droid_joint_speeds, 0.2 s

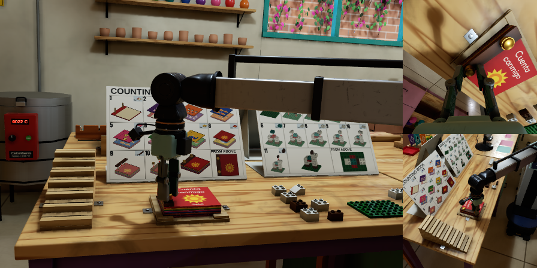R joints 31 89 171 171 0 -90 -171, 740 -407 922, 0 0 -100, -63 -77 0, 27. Torso joints 666. Camera 870 413 1202, -23 -96 -17, -97 23 5

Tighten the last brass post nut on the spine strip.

[0.00, 0.00, 0.000, 0.000, 0.00, 0.00, -0.01, 0.91, 0.000]
